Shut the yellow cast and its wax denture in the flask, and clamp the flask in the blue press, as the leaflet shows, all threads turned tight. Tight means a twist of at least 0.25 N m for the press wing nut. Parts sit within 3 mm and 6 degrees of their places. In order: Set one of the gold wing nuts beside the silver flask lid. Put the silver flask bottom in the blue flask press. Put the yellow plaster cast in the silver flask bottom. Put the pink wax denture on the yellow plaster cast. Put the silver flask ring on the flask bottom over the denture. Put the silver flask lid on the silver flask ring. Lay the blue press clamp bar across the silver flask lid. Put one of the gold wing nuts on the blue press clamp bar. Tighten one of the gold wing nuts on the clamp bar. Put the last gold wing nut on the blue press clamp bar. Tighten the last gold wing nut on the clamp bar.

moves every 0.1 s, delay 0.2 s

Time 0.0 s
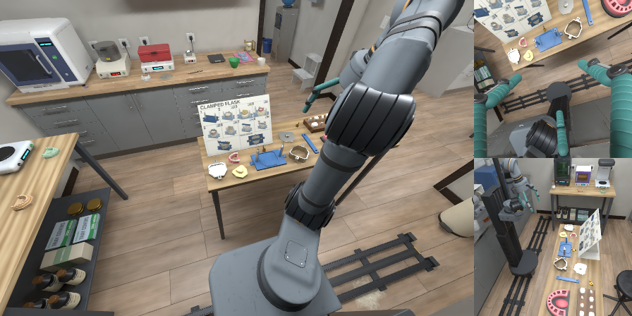C549 R570586366486596524580497560128e550540305

hold
B500496500
B500486500
B500472500
B500458500
B499448500
B499442500
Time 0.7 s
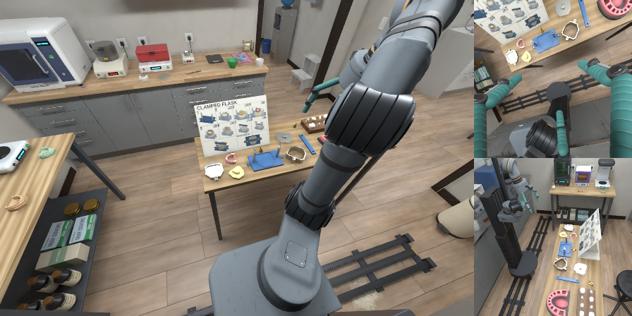C549 R571586366486596524580496560128e551540305

B500440500
B500441500
B500446500
B500455500
B499467500
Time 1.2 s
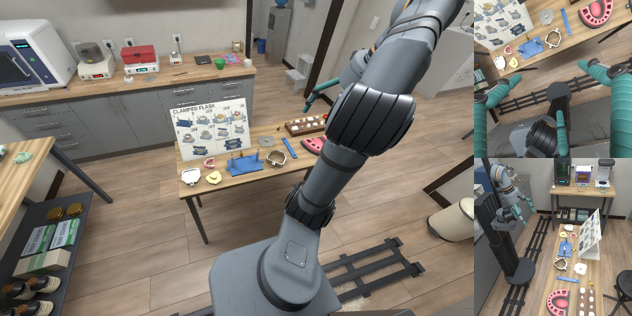C549 R570586366486596524580497560128e549540305

B499480500
hold
hold
hold
hold
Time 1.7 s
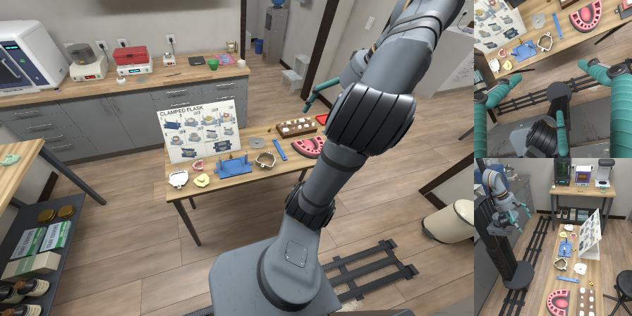C549 R570586366485596524580497560128e550540305

hold
hold
hold
hold
hold
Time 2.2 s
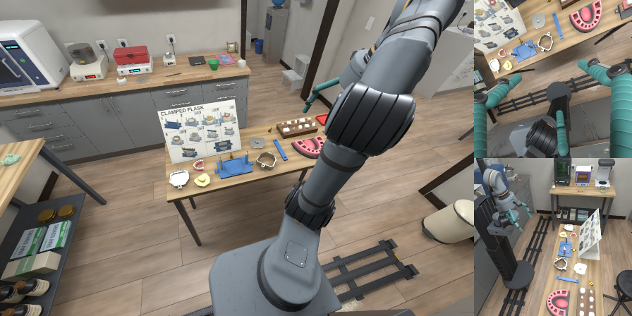C549 R570586366486596524580497560128e550540305

hold
R493509506500496499460
R485519513501491498460
R475529522502487497460
R469537527503483495460
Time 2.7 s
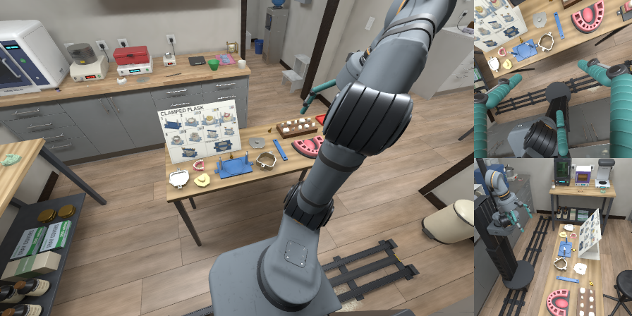C549 R567590369485596523576496565122e548540306

R466541530503481495460
R464542531503480495460
R464543531503480495460
R464543531504480495460
R464543531504480495460
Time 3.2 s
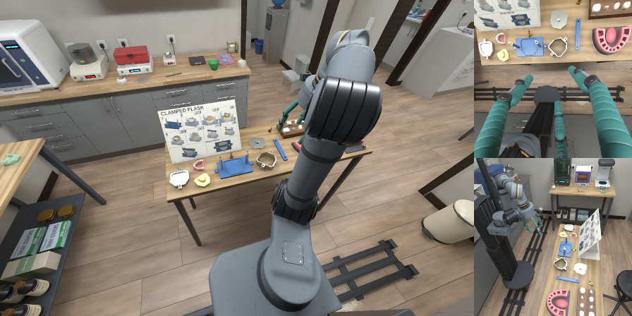C549 R549612384486597522548488587079e541540312

R465543531504480495466
R464543532504480495500
R464543532504480496500
R464543531504480496500
R464543531504479495500
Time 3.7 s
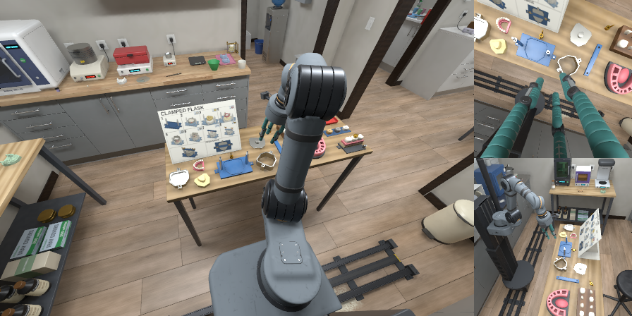C549 R529636400486597521512480597035e536543330

R464543532504479495500
R464544533504480496500
R464544532504480496500
R465543531504480496500
R466543530504481496500
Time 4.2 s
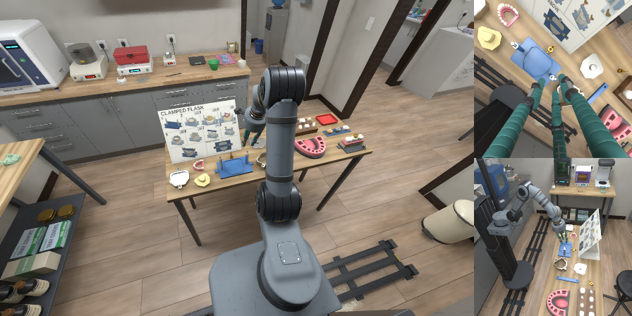C549 R509660417486597520473476593036e526554353

R470544527504483497500
R478538520503487498500
R487529512503492499500
R495515506
R499504502501499500500
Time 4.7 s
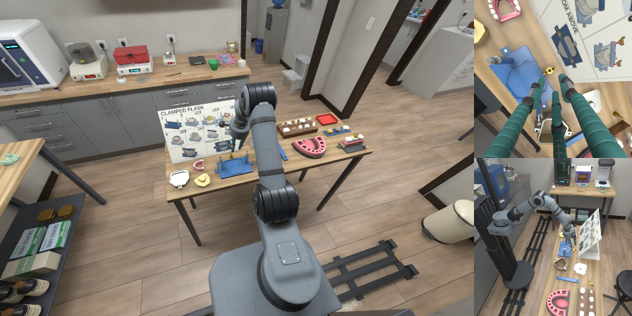C549 R496680427486597520449475582036e518569367

hold
hold
hold
R492509503501499500500
R485519505
R485530506
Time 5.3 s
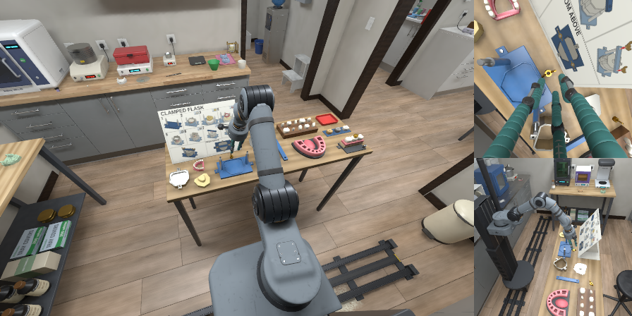C549 R495682429486597521447474581036e516574370

R492534506
R497528503
R499517502501499500500
R499507501
R500502500
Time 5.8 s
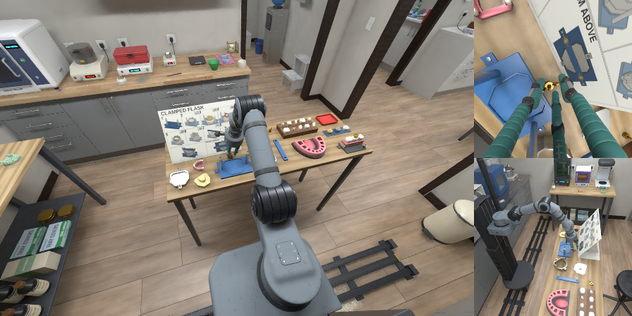C549 R490697431486597522446474580036e512585374

hold
hold
R500500500500500500464
hold
hold
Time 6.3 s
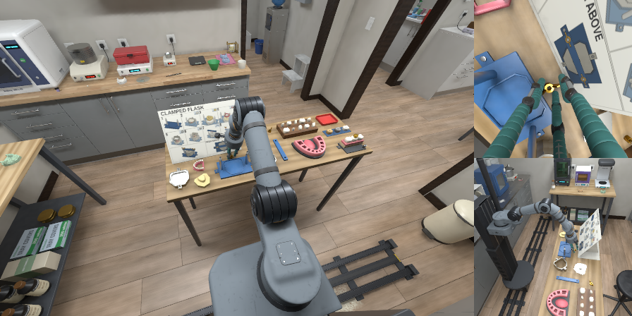C549 R490698431486596522446474580036e512585375

hold
hold
hold
hold
hold
hold
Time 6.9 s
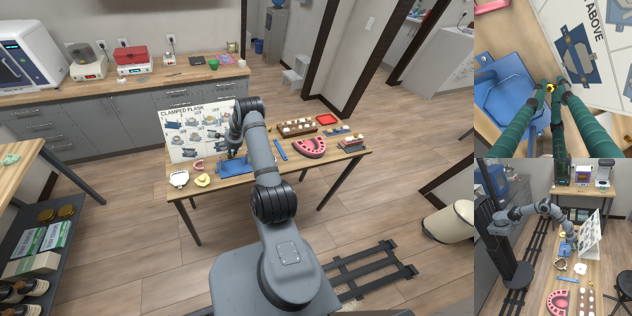C549 R490698431486596522446474580024e512585375

hold
hold
hold
hold
hold
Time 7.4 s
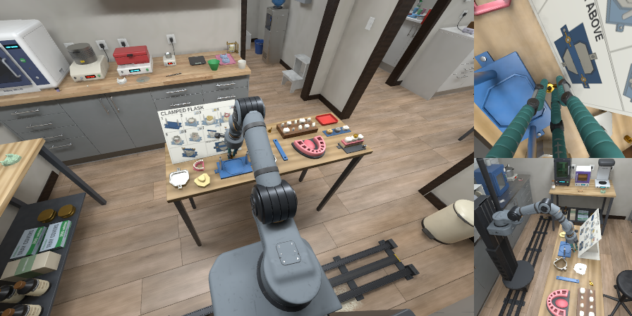C549 R490698431486596522446474580023e512585375

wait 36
R500498500
R503490501500502500500
R509482504500505500500
R525479511500512500500
R542483519500519500500
R552495523499523501500
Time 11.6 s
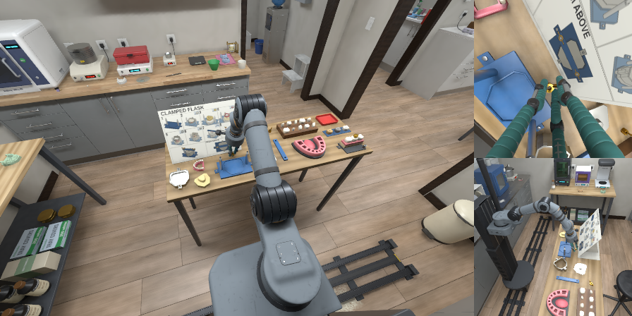C549 R493693433487596523450473582023e513582374

R552507524500523500500
R537516517501517500500
R519520509501510499500
R506518504
R501512501
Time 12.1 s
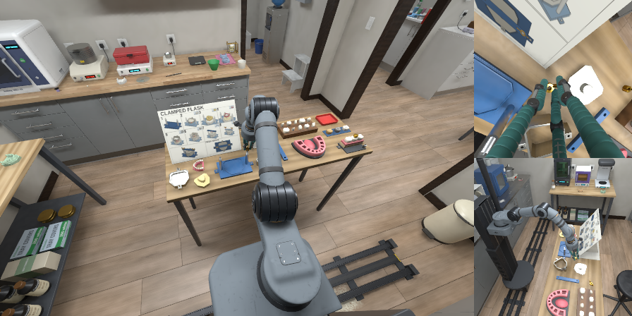C549 R515695443495597525483474595023e523587377

R500506500
hold
hold
hold
hold
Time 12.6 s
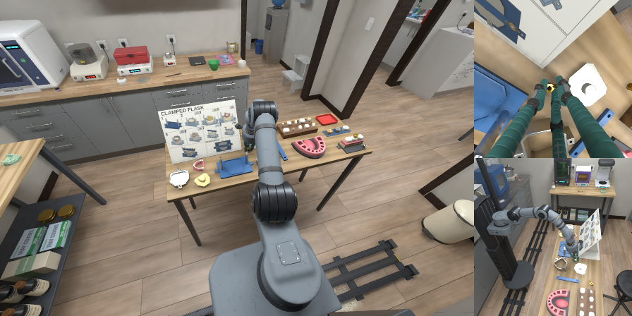C549 R516698444496596527485473595023e524591379

hold
R500503500499500500516
hold
R500503500500500500500
hold
hold
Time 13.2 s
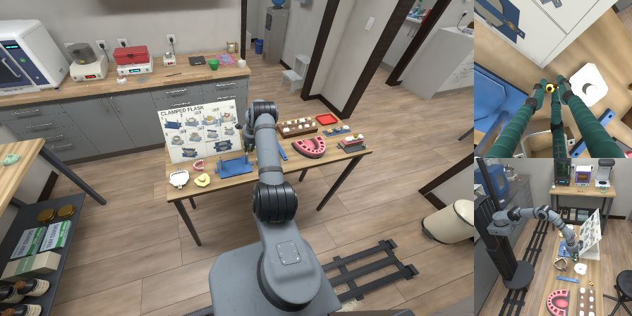C549 R516699444496596526485474595033e524591379

hold
R499499499
R499490499
R500479500
R500467500
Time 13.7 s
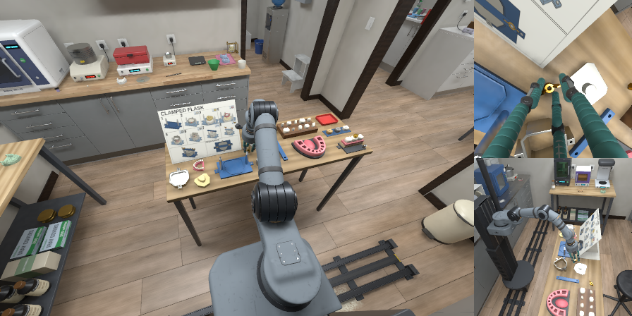C549 R516698444496596526485474595039e524591378

R500461499
R500465499
R500475500
R500488500
hold
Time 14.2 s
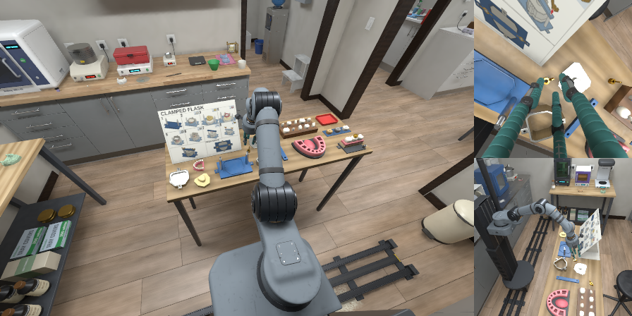C549 R516680444496596527485473595039e524579374

hold
B500502500
B500511500
B501526500
B501539501
B500543501
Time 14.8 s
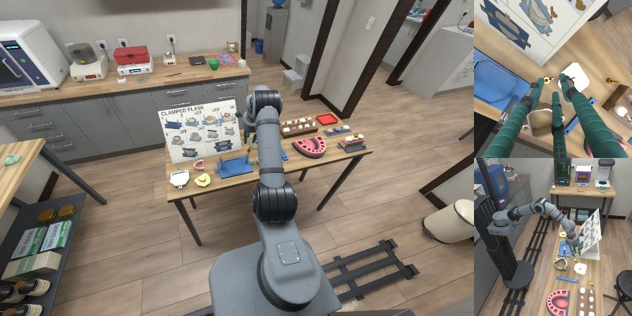C549 R516679444496596526485474595039e523579373

B500537501
B500522500
hold
hold
hold
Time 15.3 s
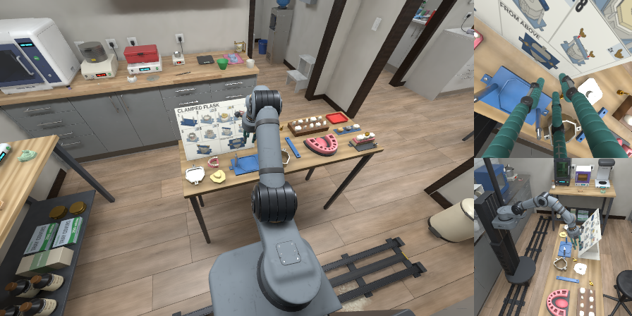C548 R517679444496596526485473595039e525578374

hold
hold
hold
hold
hold
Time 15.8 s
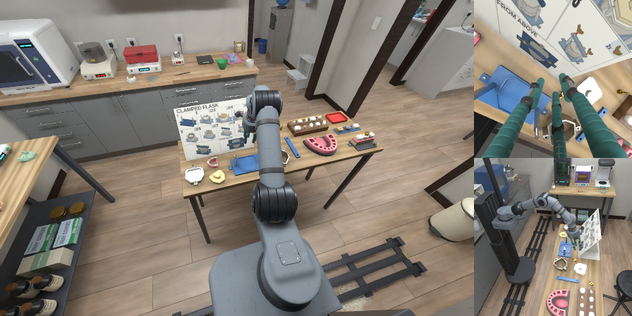C549 R516679444496596526485474595039e524578374

hold
hold
R493492496499500500540
R484484490498499500540
R468484480497498499540
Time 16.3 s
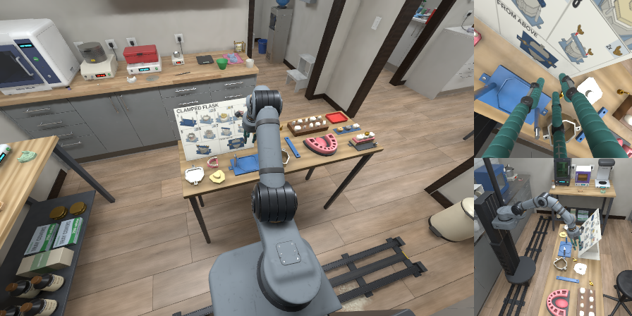C549 R516679444496596526485474595039e524578374

R457489473496498498540
R449493469495498498540
R448496468494497498540
R447497467494497499540
R448497468495497499540
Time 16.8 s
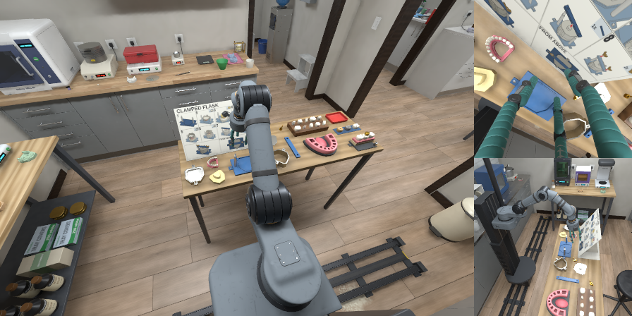C549 R499672433497598521482479596072e512571367

R448497467494497499538
R447497467494497499500
R447497468494497499500
R447497468495497499500
R448499468495498499500
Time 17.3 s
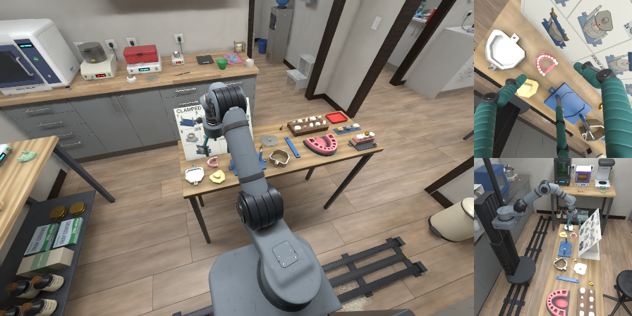C549 R470671414498599510476489596117e494569359

R450505469495498499500
R462523477496498500500
R476540486497498500500
R490541495
R497531500
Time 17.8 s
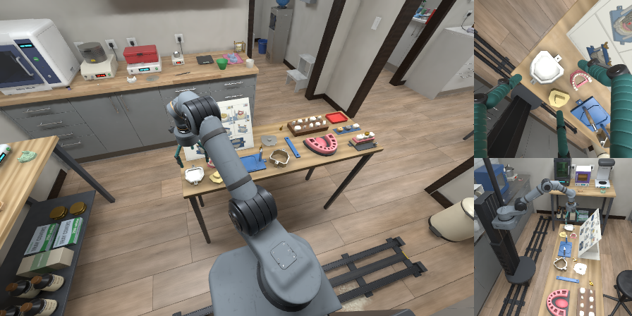C549 R443676396501600501471499596128e475578355

R501516500
hold
hold
R500500501
hold
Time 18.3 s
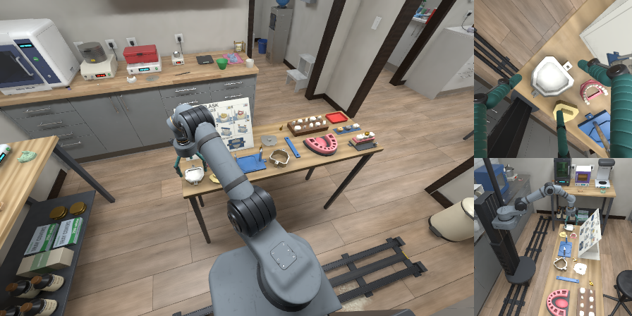C549 R442688395500600500470500596128e473582356

hold
hold
R500509500
R499518501
R499525501499501501500
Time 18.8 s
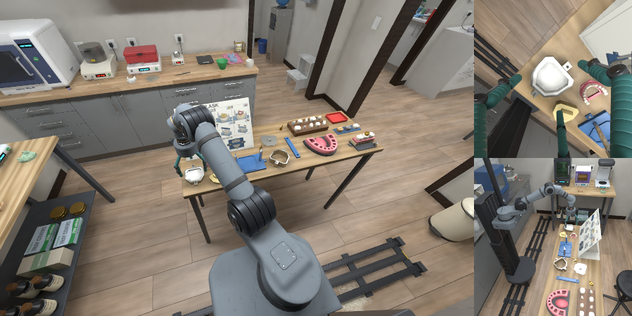C549 R442688395500600500470500596128e473583356

R500526500
R501520500500500500500
R500512500
hold
hold
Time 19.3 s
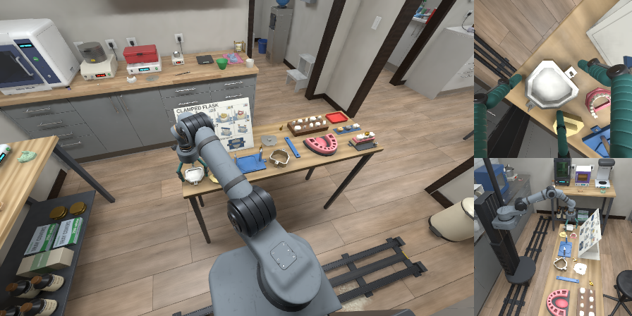C549 R441700395500600499471501596128e471590358

hold
R500500500
R499500500500500500460
R499500500500500500460
R500500500500500500460
R500500500500500500460
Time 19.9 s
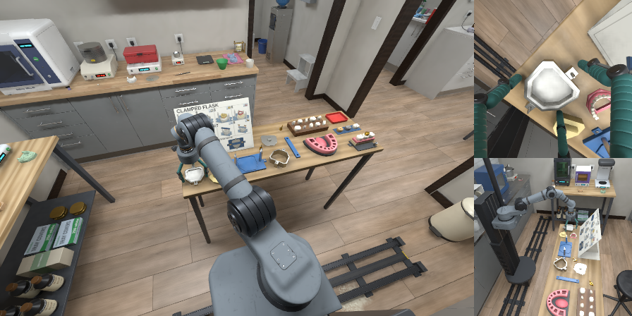C549 R441700395500600500471500596125e471591358

R500500500500500500460
R500500500500500500490
R500500500500500500490
R500500500500500500490
R500499500
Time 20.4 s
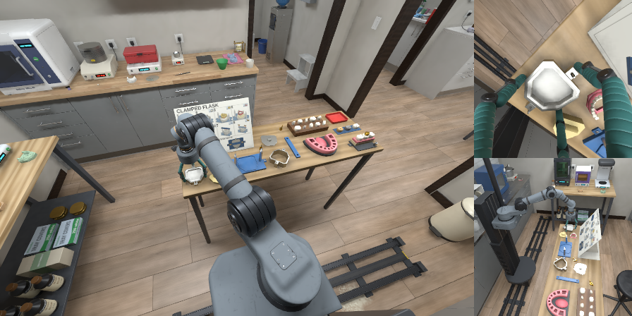C549 R441700395500600500471500596113e471591358

R500490500
R500478500
R500461500
R502447500
R506440501
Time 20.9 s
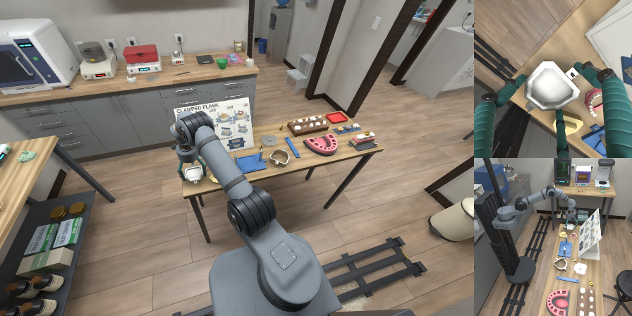C549 R442694395500600500471500596113e472585356

R513442503
R532459509
R550478514
R561492517
R562497518
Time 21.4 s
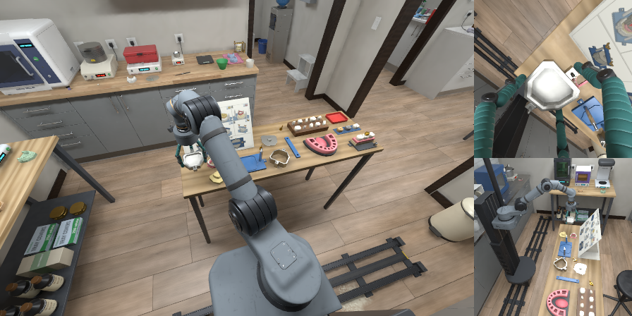C549 R451668398500600500471500596113e484569354

R561500516500500500500
R561500516
R561500516
R561500517
R561502517
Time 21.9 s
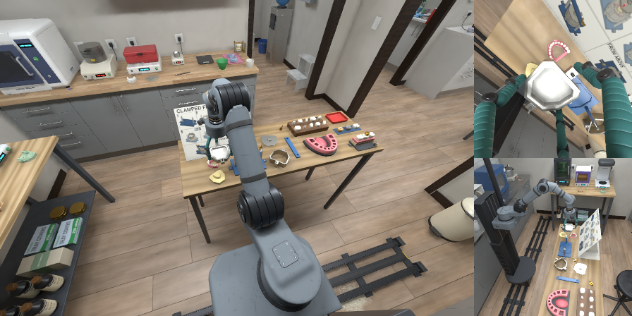C549 R484667408499600500471500596113e504565360

R558507516
R544522512
R528537508500499500500
R513537504
R503528501500500499500
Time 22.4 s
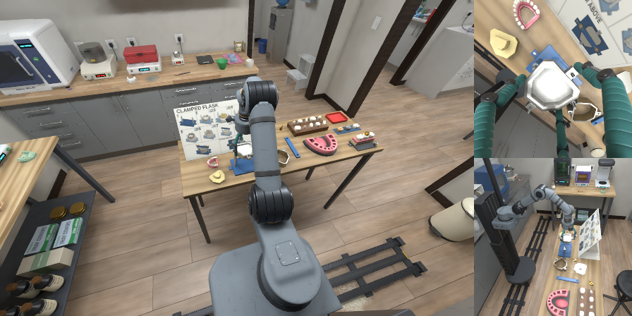C549 R511672417499600500471500596113e518569366

R499517499
R499509499
R500503499
hold
hold
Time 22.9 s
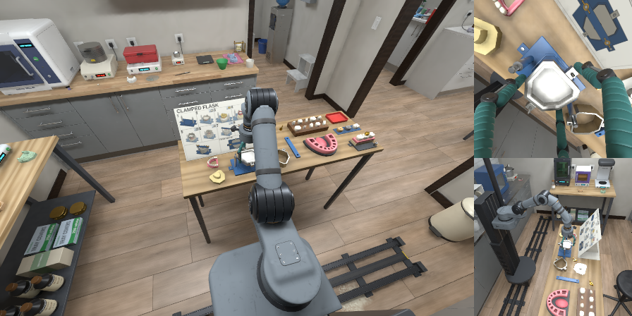C549 R515687418500600500470500595113e520576372

hold
hold
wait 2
R500507500
R500515501500501499500
R500520501
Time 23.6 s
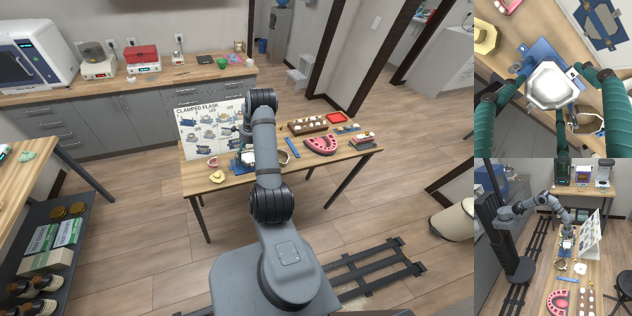C549 R515688418500600500470500595113e520577372

R499519501
R500513500
R500506499
R500503499
R500503499
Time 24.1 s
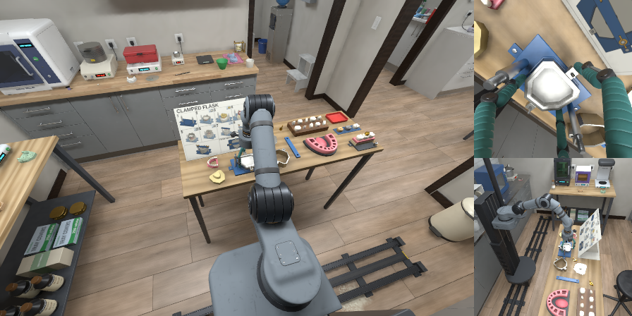C549 R515697418501600500471500596113e519583375

hold
R500500500
hold
hold
R500501500500500500512
hold
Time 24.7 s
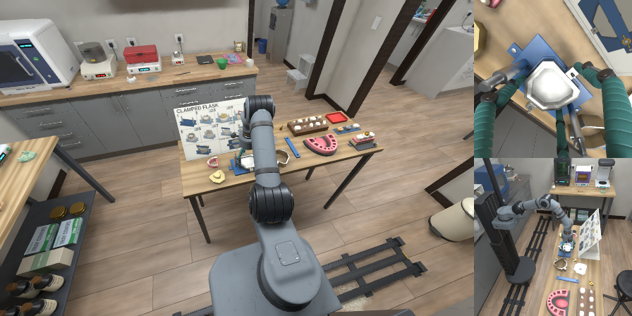C549 R514697418500600500471500596113e519583375

hold
hold
hold
hold
R500492500
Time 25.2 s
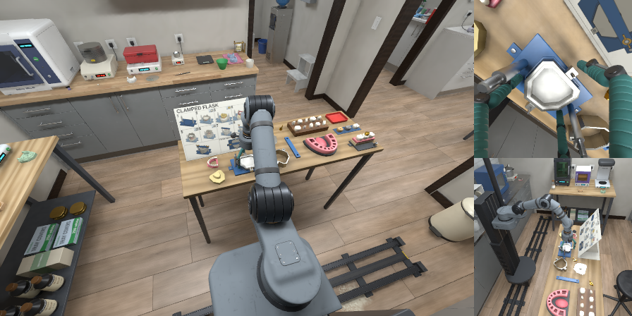C549 R514698418500600500471500596125e520584375

R500478500
R500468500
R500465499
R500474499
R500488500
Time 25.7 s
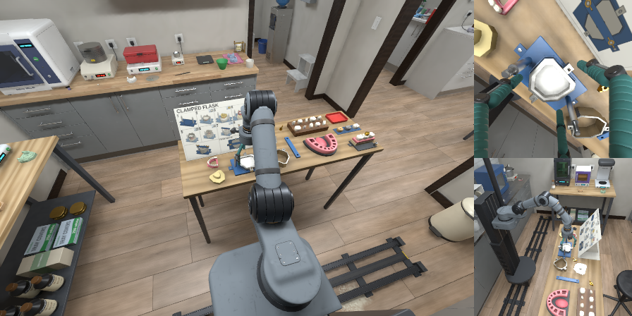C549 R514686418500600500471500596125e520576372

hold
hold
hold
R495491496500496501460
R487482492501491504460
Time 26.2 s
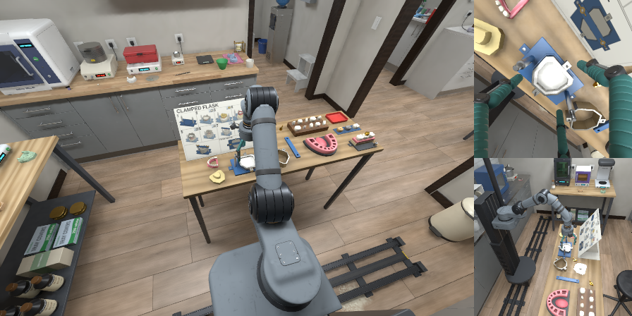C549 R514683418500600500471500596125e520574370

R474477485504484507460
R464477478506476510460
R456478473507471512460
R453480471509469513461
R453482472511469513500
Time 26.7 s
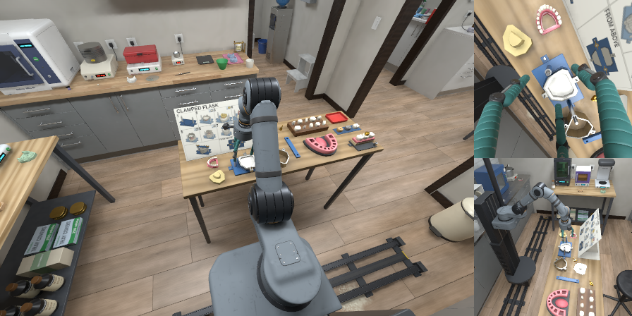C549 R499671409485599506441487579092e518561360

R455484473512471512500e503482478
R457492474512473510500e503489485
R463503477511477509500e500497494
R476518486508485507500
R488531494504492504500
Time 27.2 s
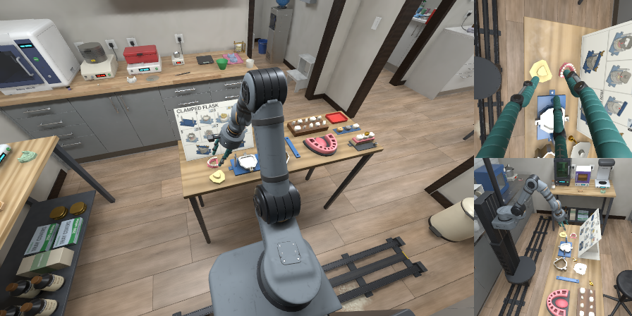C549 R478665395464592513416462538062e518553350

R496533499
R500527500
R501515500
R500505500
hold
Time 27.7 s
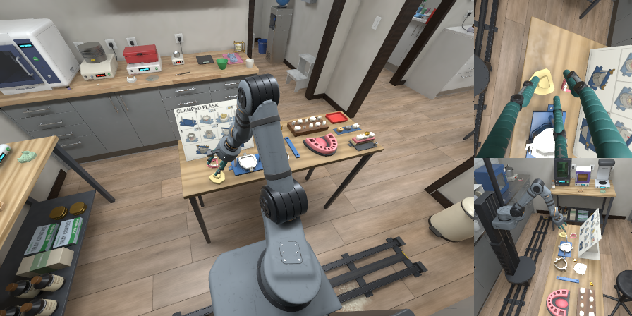C549 R473680392458590513414456527062e516561357

hold
hold
R500509501
R499519503500501499500
R496526504
R493527503
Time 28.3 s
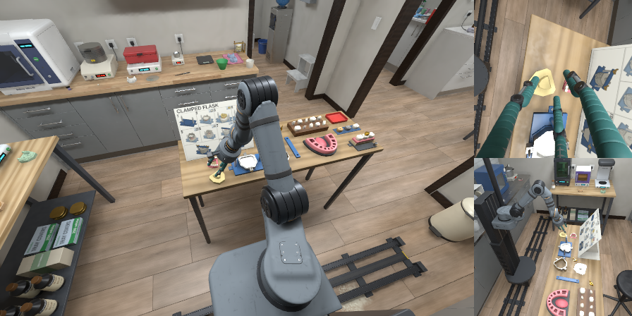C549 R473683392458590513414456527062e515562359

R494521502
R497512501
R499505501
hold
hold
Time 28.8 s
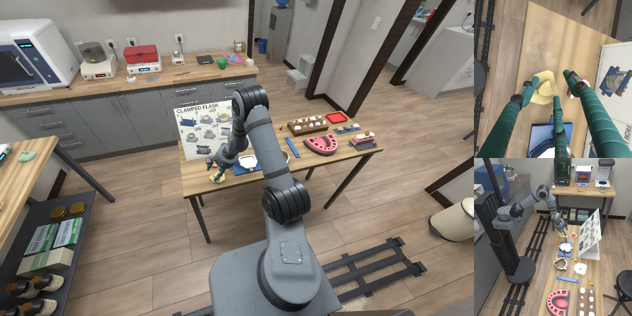C549 R471693393459590514414457528062e511571365

R500501500500500500460
R500501500500500500460
R500501500500500500460
R499500501500500500460
R499500501500500500460
R500500501500500501460
